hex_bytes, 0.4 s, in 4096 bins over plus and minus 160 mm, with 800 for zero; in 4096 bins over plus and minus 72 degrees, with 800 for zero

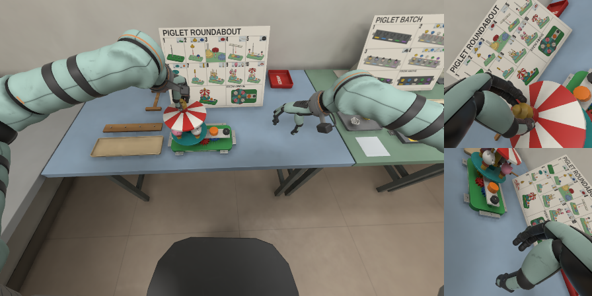R 203 395 339, 0 100 0, -70 0 71, 51, tips 13 8 105, 20 71 105, 5 71 106. L -121 329 373, -1 100 -1, -17 -1 -98, 25, tips 13 -20 104, 21 -57 105, 5 -58 105. Base. Head 1 46. Camera 517, 0 84 54, 100 0 0

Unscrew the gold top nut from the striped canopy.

8008008008008008005FC8008008008008008008008008007FE8008007FC7FED23A117FF80E8017FE7ED8008007EC802800800800800800
